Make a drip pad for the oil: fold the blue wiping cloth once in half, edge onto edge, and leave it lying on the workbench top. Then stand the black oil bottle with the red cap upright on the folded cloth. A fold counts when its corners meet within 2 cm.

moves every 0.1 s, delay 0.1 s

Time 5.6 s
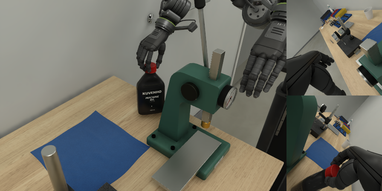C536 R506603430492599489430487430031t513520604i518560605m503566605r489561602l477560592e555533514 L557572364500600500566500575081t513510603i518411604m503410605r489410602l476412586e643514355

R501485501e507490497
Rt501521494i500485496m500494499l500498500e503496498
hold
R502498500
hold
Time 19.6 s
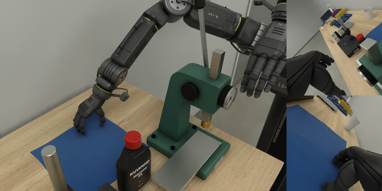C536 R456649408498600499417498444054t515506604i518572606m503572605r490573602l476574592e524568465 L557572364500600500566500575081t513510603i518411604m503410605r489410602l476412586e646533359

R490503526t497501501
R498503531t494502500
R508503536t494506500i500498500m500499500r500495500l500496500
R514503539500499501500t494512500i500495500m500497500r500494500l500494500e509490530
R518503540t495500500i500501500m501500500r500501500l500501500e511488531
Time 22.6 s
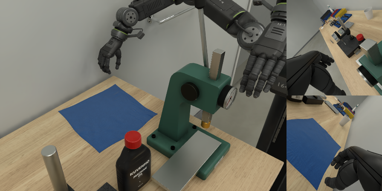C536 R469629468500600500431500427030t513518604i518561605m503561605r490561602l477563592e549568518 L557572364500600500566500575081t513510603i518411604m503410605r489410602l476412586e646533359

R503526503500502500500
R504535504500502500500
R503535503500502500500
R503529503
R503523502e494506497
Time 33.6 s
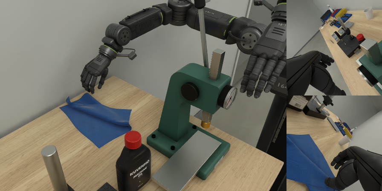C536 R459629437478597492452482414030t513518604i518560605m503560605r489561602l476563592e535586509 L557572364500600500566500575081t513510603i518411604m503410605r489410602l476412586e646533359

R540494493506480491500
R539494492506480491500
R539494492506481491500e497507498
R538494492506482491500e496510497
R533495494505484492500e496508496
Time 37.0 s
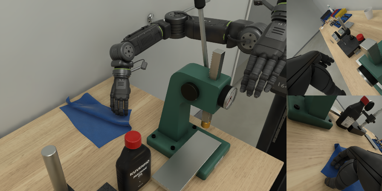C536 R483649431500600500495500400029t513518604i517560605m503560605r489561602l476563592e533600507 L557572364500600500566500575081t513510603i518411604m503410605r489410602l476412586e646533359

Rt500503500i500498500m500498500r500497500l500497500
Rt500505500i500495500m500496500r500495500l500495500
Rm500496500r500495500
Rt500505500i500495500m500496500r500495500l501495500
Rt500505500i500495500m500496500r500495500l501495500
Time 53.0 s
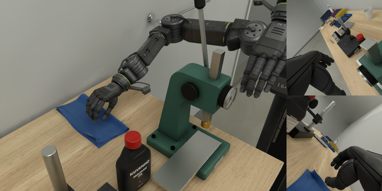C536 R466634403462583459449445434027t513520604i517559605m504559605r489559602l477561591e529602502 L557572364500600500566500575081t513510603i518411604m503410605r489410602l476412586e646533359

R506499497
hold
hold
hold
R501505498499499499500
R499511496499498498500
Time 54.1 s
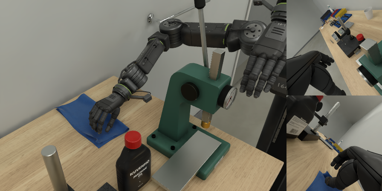C536 R467642398469584455450445433027t513520604i517559605m504559605r489559602l477561591e528606498 L557572364500600500566500575081t513510603i518411604m503410605r489410602l476412586e646533359

R491505483
R490501480
R490498481
R494487489
R499475499e497485499
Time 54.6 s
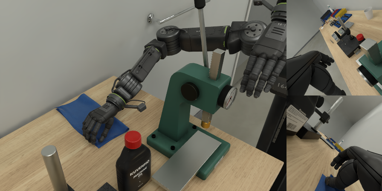C536 R463645390469584455449445433027t513520604i517559605m504559605r489559602l477561591e525610490 L557572364500600500566500575081t513510603i518411604m503410605r489410602l476412586e646533359

R503468511502500499500e500478509
R504467521504501497500
R503469533507501495500
R502472543509502494500
R502473549511502492500
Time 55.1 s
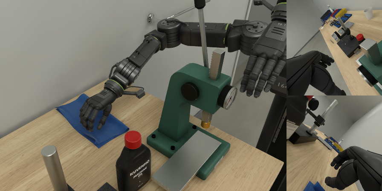C536 R462633396471586459447449432027t513520604i517559605m504559605r489559602l477561591e525602494 L557572364500600500566500575081t513510603i518411604m503410605r489410602l476412586e646533359

R502474552511502492500
R502474552512501491500
R502474553512501491500
R501473553512502491500
R501474552512502492500
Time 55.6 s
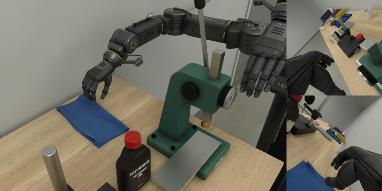C536 R463623419481595475440468426027t513520604i517559605m504559605r489559602l477561591e531595505 L557572364500600500566500575081t513510603i518411604m503410605r489410602l476412586e646533359

R501475550512502492500
R501477547511502493500
R501482537508502494500
R501487526506501496500
R500493514
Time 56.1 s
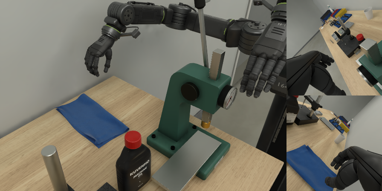C536 R464613440492599490436487425027t513520604i517559605m504559605r489559602l477561591e535592510 L557572364500600500566500575081t513510603i518411604m503410605r489410602l476412586e646533359

R501496506502501499500
hold
hold
hold
R502503495501499500500
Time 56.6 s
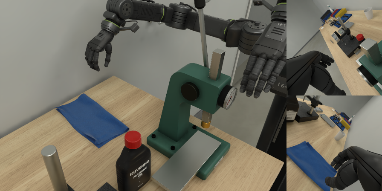C536 R463611444494600494435491425027t513520604i517559605m504559605r489559602l477561591e535592510 L557572364500600500566500575081t513510603i518411604m503410605r489410602l476412586e646533359

R502508489502499499500
R503516478504498498500
R504523469505498497500
R506530461506497497500
R507533457507497496500
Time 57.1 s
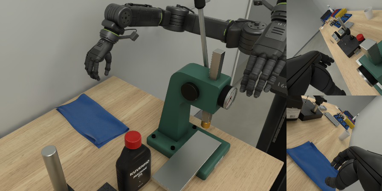C536 R464618436497600498436497423027t513520604i517559605m504559605r489559602l477561591e532593506 L557572364500600500566500575081t513510603i518411604m503410605r489410602l476412586e646533359

R507534455507496496500
R506535455508496496500
R506534457507497497500
R506533460506497497500e486508463
R504529467505498498500
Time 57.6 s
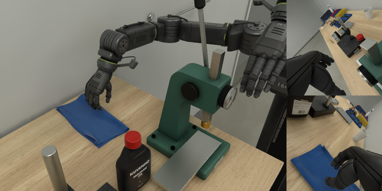C536 R466633417503599510441510420027t513520604i517559605m504559605r489559602l477561591e524598491 L557572364500600500566500575081t513510603i518411604m503410605r489410602l476412586e646533359

R501525474503499499500
R499523479
R498522482
R498516483500500500500
R498509483
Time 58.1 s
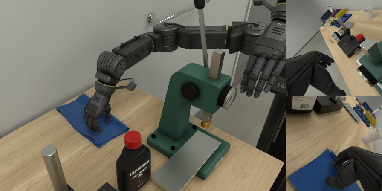C536 R466645406505599513442514420027t513520604i517559605m504559605r489559602l477561591e521601480 L557572364500600500566500575081t513510603i518411604m503410605r489410602l476412586e646533359

R499504483
R500501484
R500500485
R500499487
R501499488
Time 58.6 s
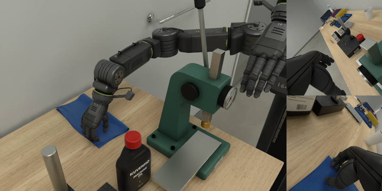C536 R465647398505599513442514420027t513520604i517559605m504559605r489559602l477561591e520603472 L557572364500600500566500575081t513510603i518411604m503410605r489410602l476412586e646533359

R501499490
R502499493
hold
hold
hold
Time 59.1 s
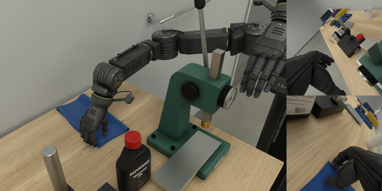C536 R465647395505599513442514420027t513520604i517559605m504559605r489559602l477561591e519603469 L557572364500600500566500575081t513510603i518411604m503410605r489410602l476412586e646533359

R501493500
R501486500t500496500i500504500m500504500r500504500l500504500
R502478501499499501500t500494500i500506500m500506500r500507500l500506500
R502471502499497501500l500506500
R502462504497494502500
R502457505496492502500e500484507
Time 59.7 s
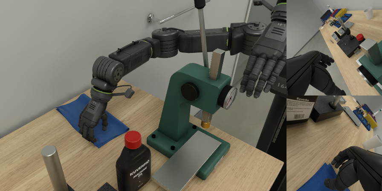C536 R465641395504599513443513419037t513515604i517564605m504564605r489565602l477566592e519601469 L557572364500600500566500575081t513510603i518411604m503410605r489410602l476412586e646533359

R502461505496492503500e500487506
R502471504497494502500e500491503
R502483502
hold
hold
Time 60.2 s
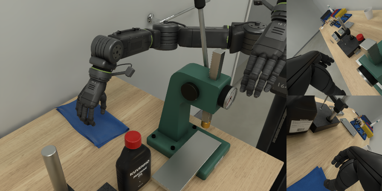C536 R465626397500600508451507413039t512514604i517565605m504565605r489566602l477567591e519596472 L557572364500600500566500575081t513510603i518411604m503410605r489410602l476412586e646533359

hold
hold
R504494497500497501500t500494500i500506500m500506500r500505500l500505500
R507488491499495501500t500489500i500511500m500510500r500510500l500510499
R512477481498490502500
R517467473498486503500
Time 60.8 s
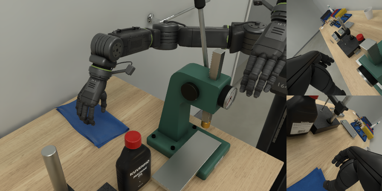C536 R465625396499600508453507412048t512509604i517570605m504570605r489570603l477572591e519596471 L557572364500600500566500575081t513510603i518411604m503410605r489410602l476412586e646533359

R522459466498482503500e500482474
R525455462497480504500e501474472
R528455459497479504500e504468472
R531456459497479504500e506469471
R536461459497479503500e507471470
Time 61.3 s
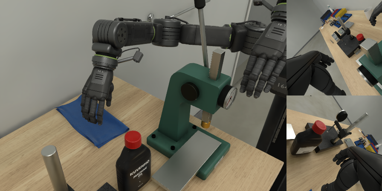C536 R474608380493600503478501402060t512503604i517576605m504575605r489576602l477577591e519587461 L557572364500600500566500575081t513510603i518411604m503410605r489410602l476412586e646533359

R540466460496480503500e507478472
R543474462496482502500e506485474
R542480466497485502500
R535487474498488501500
R525491482498492501500
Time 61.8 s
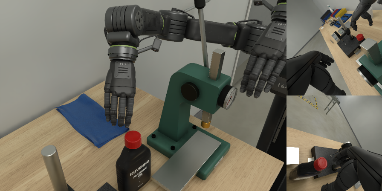C536 R490594363489599496507497400060t512503604i517576605m504575605r489576602l477577591e522578450 L557572364500600500566500575081t513510603i518411604m503410605r489410602l476412586e646533359

R514496491
hold
hold
hold
hold
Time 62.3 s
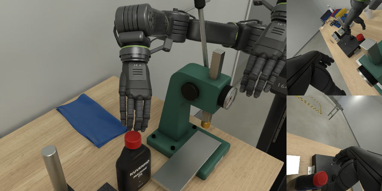C536 R496592358489599493514495401060t512503604i517576605m504575605r489576602l477577591e523577447 L557572364500600500566500575081t513510603i518411604m503410605r489410602l476412586e646533359

R501505500500498499500
R499512500500497498500
R498521500501496497500
R497527499501496496500
R498528499
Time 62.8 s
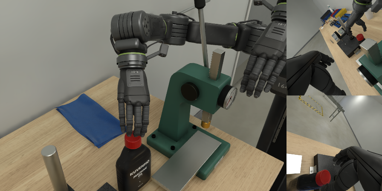C536 R495597358492599493518495402060t512503604i517576605m504575605r489576602l477577591e522579446 L557572364500600500566500575081t513510603i518411604m503410605r489410602l476412586e646533359

R499525499
R500521500
R501516500
R502510500
hold
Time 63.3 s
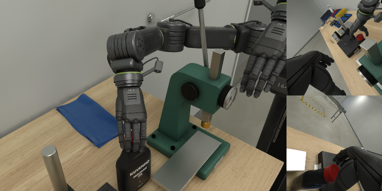C536 R494608357494600494519495402060t512503604i517576605m504575605r489576602l477577591e521585447 L557572364500600500566500575081t513510603i518411604m503410605r489410602l476412586e646533359

hold
Rt500504500i500496500m500497500r500498500l500494501
Rt500507500i500494500m500495500r500496500l500491501
R501499500i500494500
Rt500506500i500494500m500495500r500496500l500494500
Rt500505500i500495500m500495500r500495500l500494500
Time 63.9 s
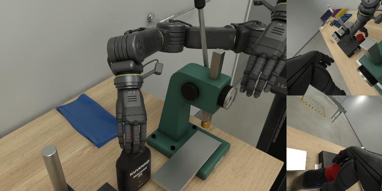C536 R494608357494600494519495402050t513508604i517571605m504571605r489573602l477569592e521586447 L557572364500600500566500575081t513510603i518411604m503410605r489410602l476412586e646533359

R502499500t500504500i500495500r500495500l500494500
Rt500504500i500495500m500496500r500495500l500494500
Rt500504500i500495500m500496500r500495500l500494500
Rt500504500i500495500m500496500r500495500l500494500
Rt500504500i500496500m500501500r500494500l500495500
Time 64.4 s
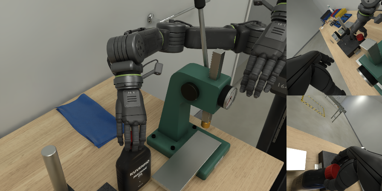C536 R494608357494600494519495402037t513514604i517563605m504565605r489566602l477561592e521586447 L557572364500600500566500575081t513510603i518411604m503410605r489410602l476412586e646533359

Rt500499500i500496500r500494500l500495500
Rt500503500i500499500m500499500l500502500
Rt501512498i500494499m500496500r500497500
Rt501517496i500493498m500494499
R502498500t501513497m500496499
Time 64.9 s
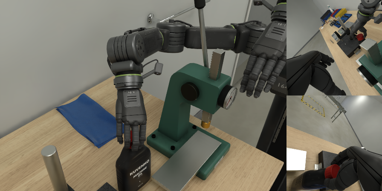C536 R494608357494600494519495402033t513517604i517561605m504565605r489559603l476558592e521586447 L557572364500600500566500575081t513510603i518411604m503410605r489410602l476412586e646533359

R502494500t501513497i500492498m500495499r501496499
R502488500
R502479500t500516496i500490498m500493499l500499500e503488493
R503472501t500519495i499489497r500496499e504483492
R503462501t500521494i499488497m500493498e507476490
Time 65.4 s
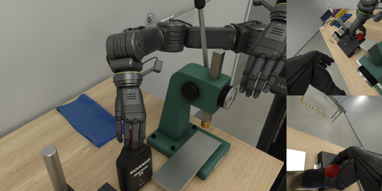C536 R494606357494600494519495402031t514518604i518560605m504564605r490558602l476559592e521584446 L557572364500600500566500575081t513510603i518411604m503410605r489410602l476412586e646533359

R503458501e509471489
R502462500t500522494m500492498l501499500e510472488
R502471500m500493498r501496499e508481489
R502483501e505489493
hold
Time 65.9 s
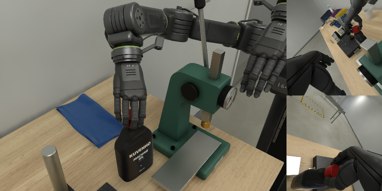C536 R495591357494600494519495402030t514518604i518559605m503563605r489557602l477557592e525574443 L557572364500600500566500575081t513510603i518411604m503410605r489410602l476412586e646533359

hold
hold
Rt499522493
hold
hold
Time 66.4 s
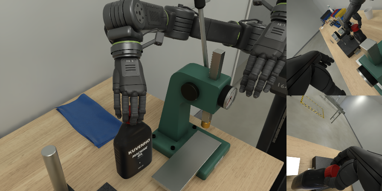C536 R494589357494600494519495402030t514518604i518559605m503563605r489557602l477557592e525572442 L557572364500600500566500575081t513510603i518411604m503410605r489410602l476412586e646533359

hold
hold
R499498505500503500500
R495499511500507500500
R489500520500512500500t498522493
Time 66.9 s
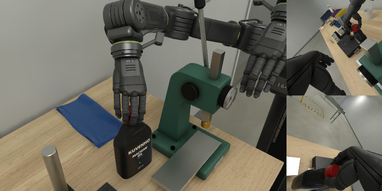C536 R494589357494600494518495402030t514518604i518559605m503563605r489557602l477557592e525573443 L557572364500600500566500575081t513510603i518411604m503410605r489410602l476412586e646533359

R484501528500517500500
R480502534500520500500
R479502537500521500500
R477502539500521501500e497501535
R475502541500521501500e499501534
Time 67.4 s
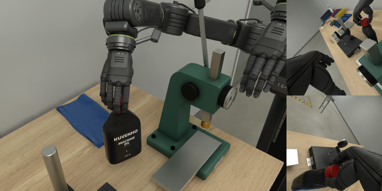C536 R486591369493600495493495400030t513518604i518559605m503563605r489557603l477557592e522574456 L557572364500600500566500575081t513510603i518411604m503410605r489410602l476412586e646533359

R474503544500521500500e500503534
R473503545500521500500e500504530
R473502545500521500500e501504528
R474502543500521500500e502504525
R476502540500521500500
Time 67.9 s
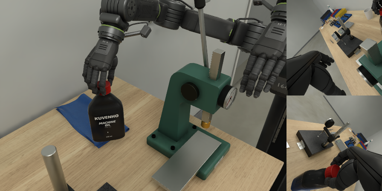C536 R474593389492600498462495408030t513518604i518559605m503563605r489557603l477557592e522575471 L557572364500600500566500575081t513510603i518411604m503410605r489410602l476412586e646533359

R478501537501521501500
R480501534501521501500
R482501531501521501500
R484500528500521501500
R485500526500521501500
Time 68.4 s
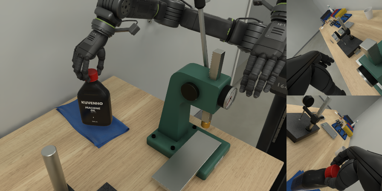C536 R463595405491600501434495425030t512518604i518559605m503563605r489557603l477557592e523577480 L557572364500600500566500575081t513510603i518411604m503410605r489410602l476412586e646533359

R486500524500521500500
R487500523500521500500
R489499520500518500500
R492499516500515501500
R496498510501509501500
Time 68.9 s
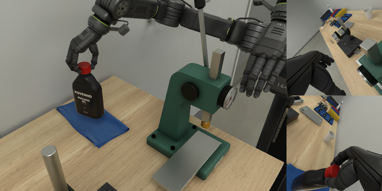C536 R456596416492600503414495449030t512518604i518559605m503563605r489557603l477557592e523578483 L557572364500600500566500575081t513510603i518411604m503410605r489410602l476412586e646533359

hold
hold
hold
hold
hold
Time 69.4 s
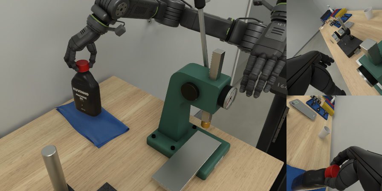C536 R454596418492600504410495456030t512518604i518559605m503563605r489557603l477557592e523578483 L557572364500600500566500575081t513510603i518411604m503410605r489410602l476412586e646533359

hold
hold
hold
Rt499522494m501492498
R502500500
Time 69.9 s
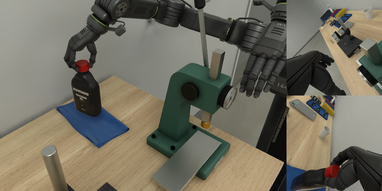C536 R454596418492600504410495456030t512518604i518559605m503563605r489557603l477557592e523578483 L557572364500600500566500575081t513510603i518411604m503410605r489410602l476412586e646533359

R502504500
R502510500
R502516500e500504503
R502518501e501504505
R502515501
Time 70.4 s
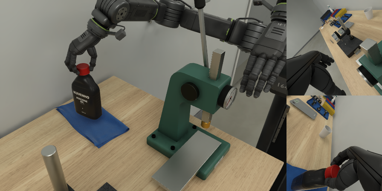C536 R454600418492600504410495456031t512518604i518558605m504563605r489557603l477557592e523579484 L557572364500600500566500575081t513510603i518411604m503410605r489410602l476412586e646533359

R503511500
R503508500t501523494i500490498
R502507500
R502506501
R502504500
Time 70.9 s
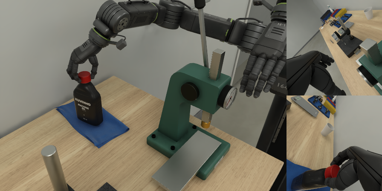C536 R454607418492600504410495456031t512518605i518558605m504563605r489557603l477557592e523581486 L557572364500600500566500575081t513510603i518411604m503410605r489410602l476412586e646533359

R502501500
hold
hold
hold
R502500500t500513497i499494499m500496499r500498499
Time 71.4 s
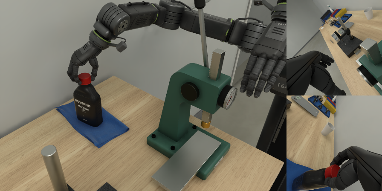C536 R454608418492600504410494456030t512518605i518558605m504563605r489557603l477557592e523582486 L557572364500600500566500575081t513510603i518411604m503410605r489410602l476412586e646533359

Rt500501500i500499500m500499500r500499500
Rt500499500i500501500m500501500r500501500l500501500
Rt500499500i500501500m500502500r500502500l500502500
Rt500499500i500502500m500502500r500503500l500503500
Rt500498500i500503500m500503500r500503500l500504500
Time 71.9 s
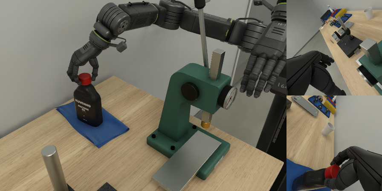C536 R455608418492600504410494456034t512516605i518560606m504565605r489559603l477558592e523582486 L557572364500600500566500575081t513510603i518411604m503410605r489410602l476412586e646533359

Rt500492500i500509500m500507500r501510500l500512500
Rt500488500i500513500m500512500r500515500l500516500
Rt500489500i500512500m499511500
Rm499506500r500508499
Rm499500500l500502499
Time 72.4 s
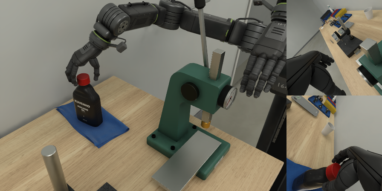C536 R455608418492600504410495456057t512505605i518573606m504576606r489573603l477575592e523582486 L557572364500600500566500575081t513510603i518411604m503410605r489410602l476412586e646533359

Rm500498500
R502496500i499500500
R502491500
R503482500t500501500
R504473500
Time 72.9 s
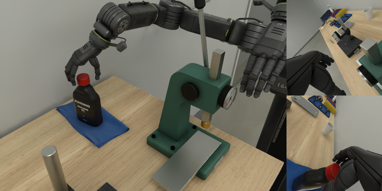C536 R455607418492600504410495456061t512502605i518575606m503576605r490576602l477574592e523581486 L557572364500600500566500575081t513510603i518411604m503410605r489410602l476412586e646533359

R509468504499499501500
R518469511497498503500
R528476522495497506500
R537484532494496508500
R542490537493495509500
